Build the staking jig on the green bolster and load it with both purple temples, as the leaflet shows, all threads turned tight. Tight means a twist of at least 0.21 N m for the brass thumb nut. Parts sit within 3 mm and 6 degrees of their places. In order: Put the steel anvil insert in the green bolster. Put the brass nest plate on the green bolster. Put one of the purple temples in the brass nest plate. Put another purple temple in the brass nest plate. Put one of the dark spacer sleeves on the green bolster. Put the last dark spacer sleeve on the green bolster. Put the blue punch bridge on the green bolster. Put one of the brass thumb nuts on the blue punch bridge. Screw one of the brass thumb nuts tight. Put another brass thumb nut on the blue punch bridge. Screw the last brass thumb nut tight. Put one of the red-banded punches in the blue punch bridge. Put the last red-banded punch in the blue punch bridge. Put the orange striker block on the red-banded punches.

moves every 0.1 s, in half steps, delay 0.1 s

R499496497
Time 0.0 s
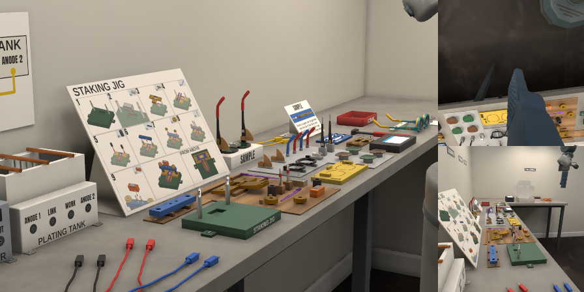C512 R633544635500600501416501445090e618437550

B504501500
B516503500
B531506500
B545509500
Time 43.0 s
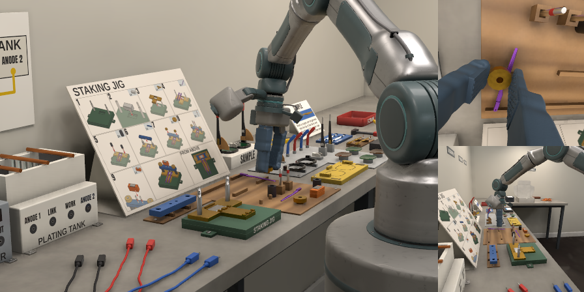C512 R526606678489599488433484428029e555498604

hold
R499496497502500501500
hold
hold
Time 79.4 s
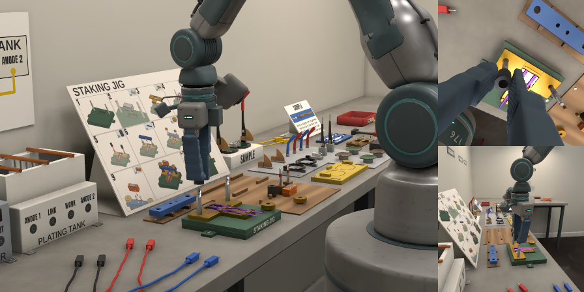C512 R489589597501600502529498596019e540459551

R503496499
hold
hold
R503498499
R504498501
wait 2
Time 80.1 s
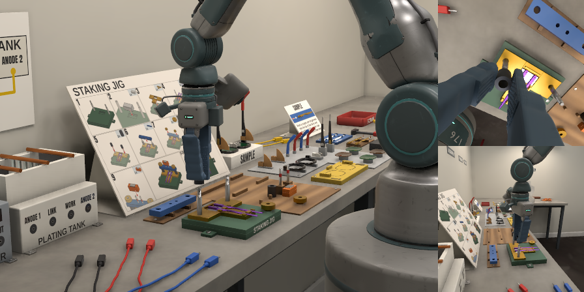C512 R489589598501600502529498596019e540459551

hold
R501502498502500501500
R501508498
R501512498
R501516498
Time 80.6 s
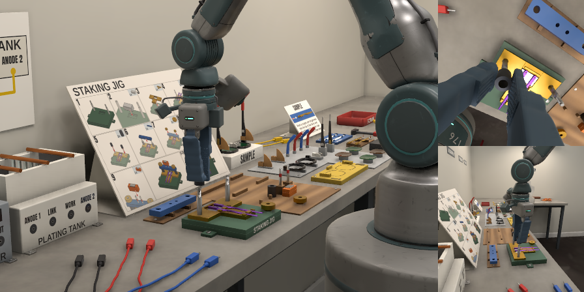C512 R489590598500600502529498596019e540459552

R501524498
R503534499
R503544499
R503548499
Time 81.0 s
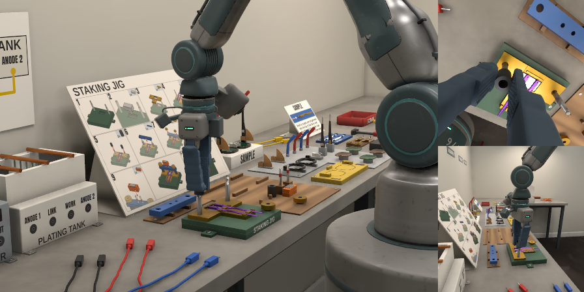C512 R489596598500600502529498596019e537461554

R501540498
R501526498502500501510
R503512499502500501507
hold
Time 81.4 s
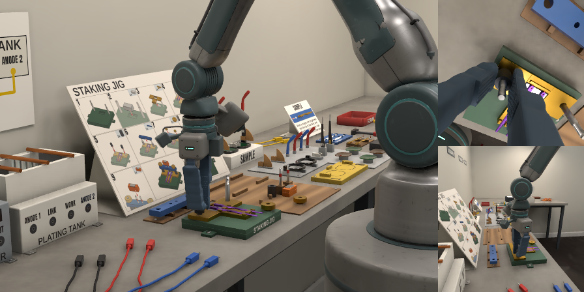C512 R489605598500600502529498596019e533465558

hold
hold
R502496501
R502498504
hold
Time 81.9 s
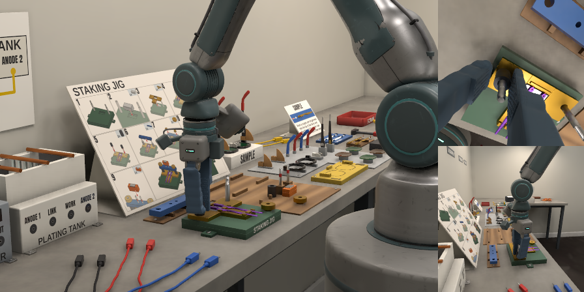C512 R489605598500600503529497596026e533465558

R503498499
hold
hold
R501482498
R501464498
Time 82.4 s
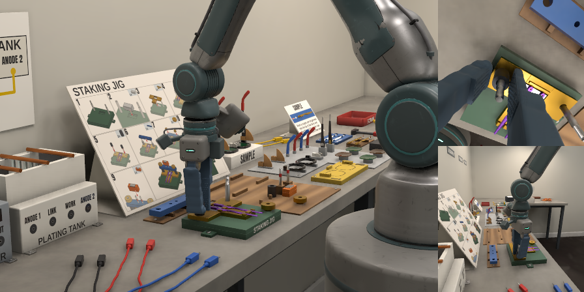C512 R490605598500600503529497596026e533465558

R503446499
R503440502500498500500
R512438515500490500500
R523444527498478499500
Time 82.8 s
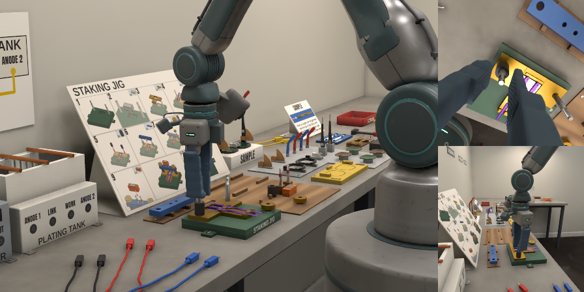C512 R490596598500600503528497596026e538461554

R540460549498464499500
R548478564498452499500
R554494573500446500500
R556502574500444500500
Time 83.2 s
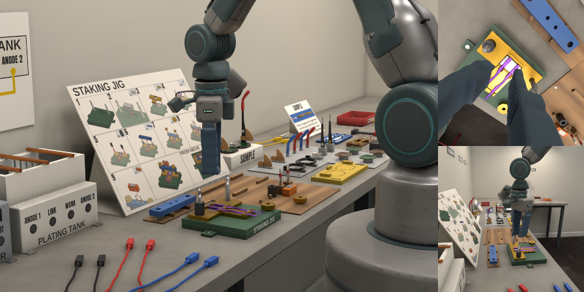C512 R496588608500600502505498600026e544458555

R556510574500444500500
R556514574500444500500
R554518573500444500500
R556520571500444500500
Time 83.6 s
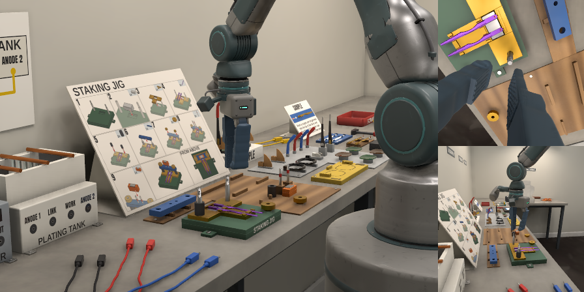C512 R508590624499600501465499594026e548461564

R554526570501446498500
R552528569503448499500
R547534566502450501500
R545534559500456500500
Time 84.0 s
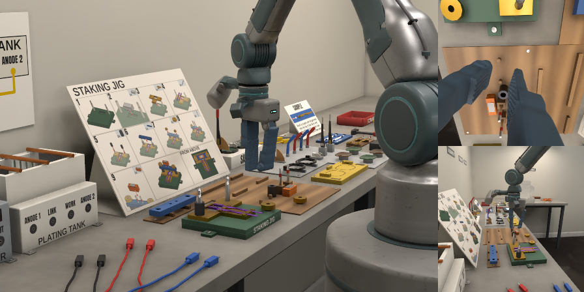C512 R519595639500600501431499573026e551467574

R532534541501468498500
R520526523503480499500
R507514507
hold
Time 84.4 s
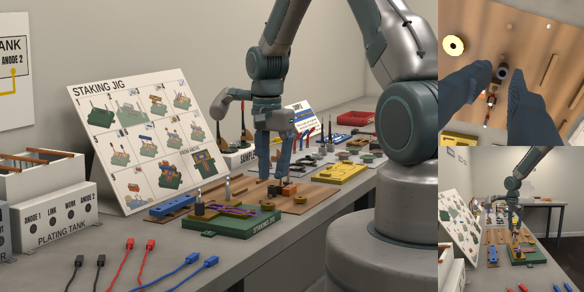C512 R526602648500600501416499554026e552473583

R498498499500500500500
hold
hold
hold
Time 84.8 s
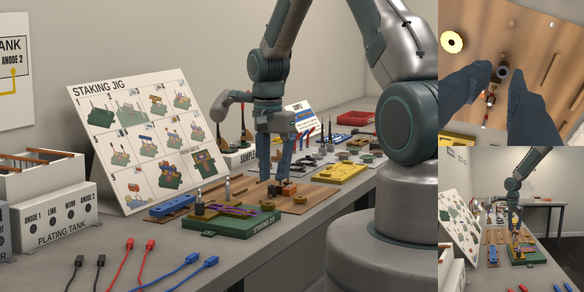C512 R526603649499600501415499553026e552473584

hold
hold
R499496494
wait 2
R500498500
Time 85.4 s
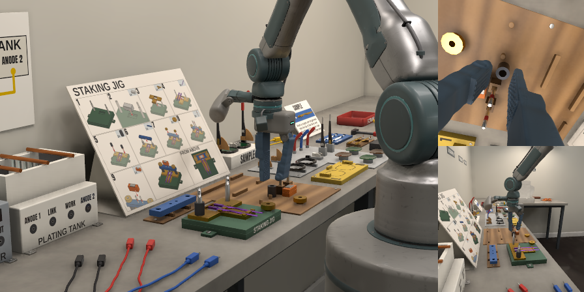C512 R526603648500600501415499553026e552473583

hold
R501502498
R501510498
R500520500
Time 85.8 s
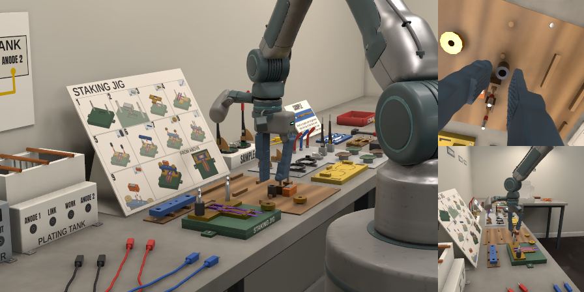C512 R526604649500600501415499553026e552473583

R500528500
R501528498
R503524495
R503516495
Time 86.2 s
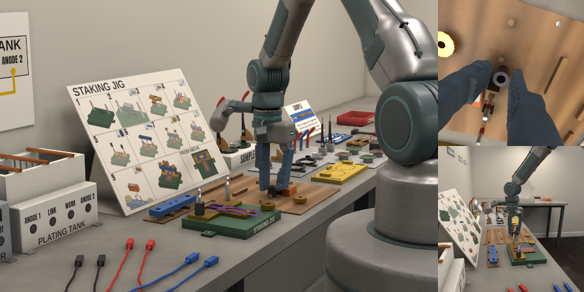C512 R526609649500600501415499553026e551476586

R502514497500500500475
hold
hold
hold
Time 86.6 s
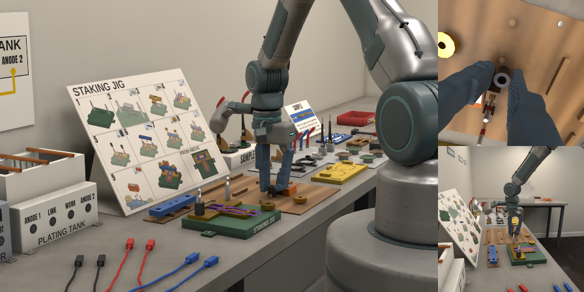C512 R527610649501600501415500553019e551477587

hold
hold
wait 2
R501492496
R499472494502498501500
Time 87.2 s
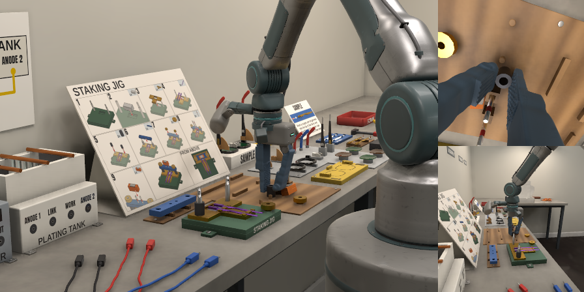C512 R527610649500600501415500553019e551477587

R488450482502496501500
R475438466500492500500
R457438446500488500500
R443442435500484500500
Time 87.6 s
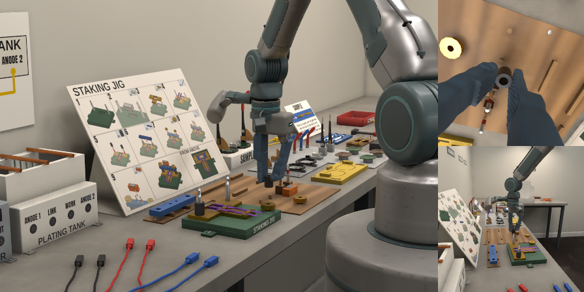C512 R524602646500600502414499550019e551471581

R436446427500482500500
R435452425500480500500
R437460426500480500500
R441470431499482502500
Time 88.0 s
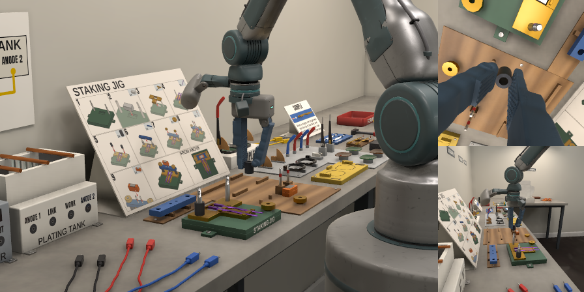C512 R511591631500600503408499539019e548464568

R455486448499486502500
R470498465499492502500
R487502484
hold
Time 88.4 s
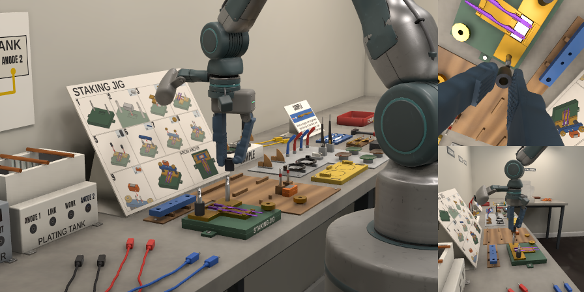C512 R501588620499600503404499529019e545461561

hold
R503498499
R501498498
hold
R501500498500498500500
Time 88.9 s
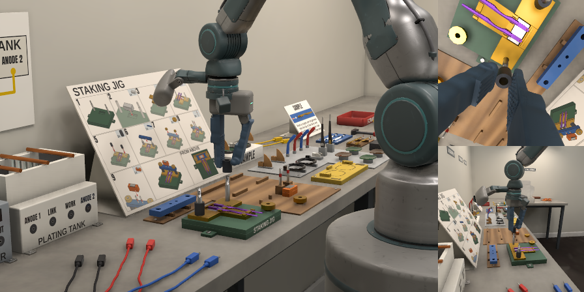C512 R501588620499600502404498529019e545461561

R501504498
R501510498
R501512498
R501520498
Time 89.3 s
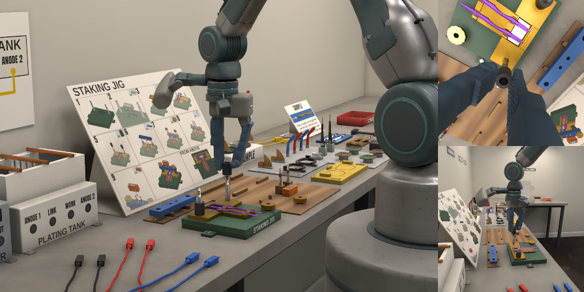C512 R501590620499600502404498528019e545461562

R501530498
R501540498
R503546499
R503544499
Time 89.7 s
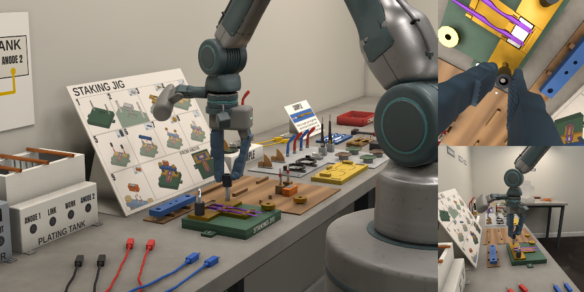C512 R501597620499600502404498528019e542464565

R501534498
R501520498500500500510
R501506498500500500507
hold
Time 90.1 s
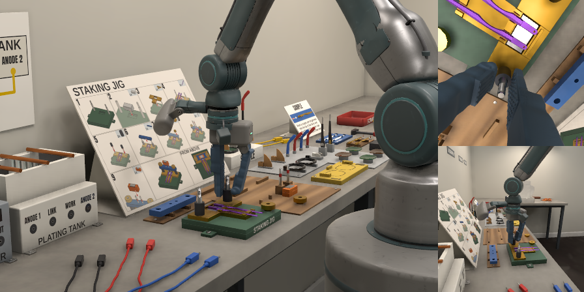C512 R501604620499600502404499528026e540467568

R501498498
hold
R498498499
R497496501
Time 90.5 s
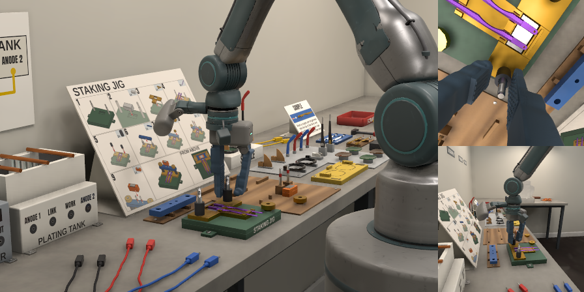C512 R501604620499600502404499528026e539468569

hold
R501498498
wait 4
R503498499
hold
hold
hold
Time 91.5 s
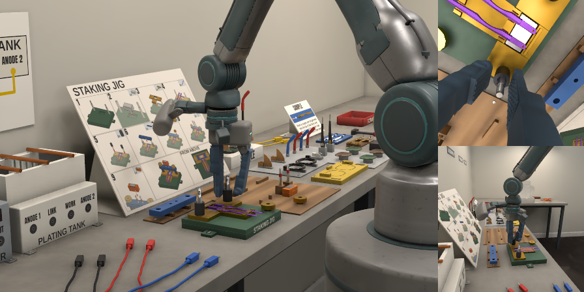C512 R500604620499600502404499528026e539468569

R503488499
R503478499
R501466498
R498458499502496501509
R494454498500478500500
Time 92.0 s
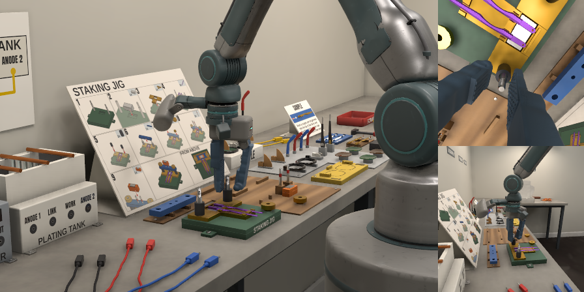C512 R501600620499600502404499528026e541466567

R489454498500454500500
R481466497498426499500
R475478498498408499500
R473492496498398499500
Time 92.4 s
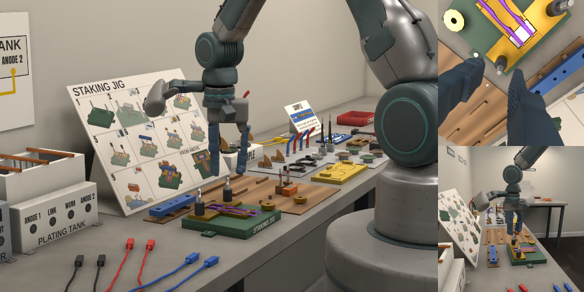C512 R498592620499600502400499498035e543463563

R473500496500396500500
R475504495500396500500
R473508496500396500500
R473510496500396500500
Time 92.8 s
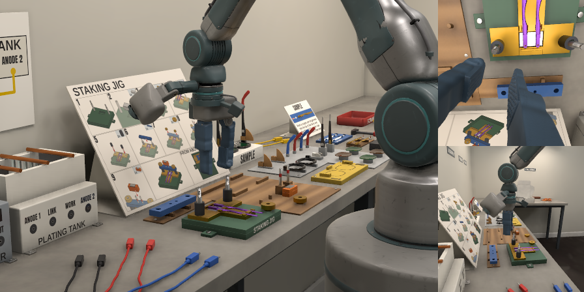C512 R492591619499600501428500430035e540464564

R473512496498398499500
R473514496498398499500
R473518496500398500500
R475520495500398500500
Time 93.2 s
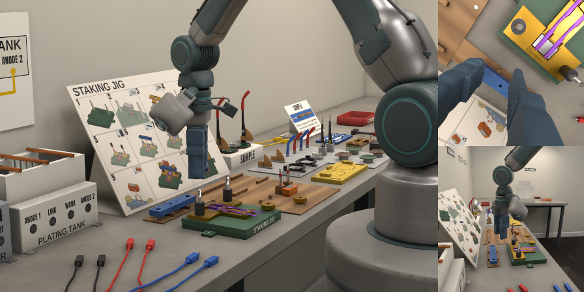C512 R486594619499600501495500400035e535468565

R476520496500400500500
R475524498500404500500
R478526497500414500500
R484526499502436501500
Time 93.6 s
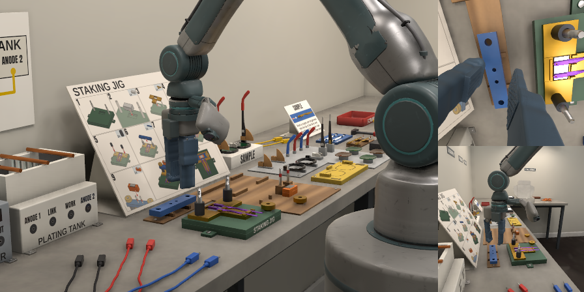C512 R481599618500600500563501422035e531471567

R492522497502460501500
R498512499500480500500
hold
hold
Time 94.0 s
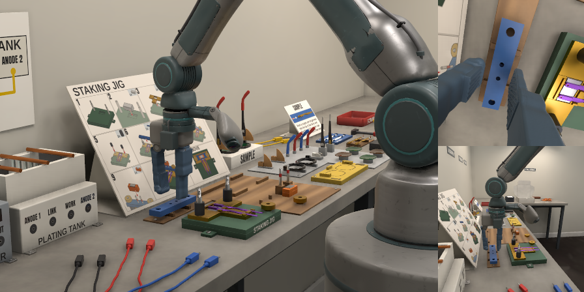C512 R478604618499600501585501448035e528474568

hold
R501506498
R501514498
R501522498
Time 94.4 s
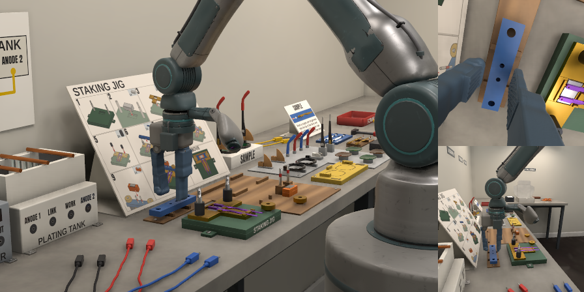C512 R478606618500600501585501448035e527475569

R503524499502502501500
R501522498
R500518500
R499508502
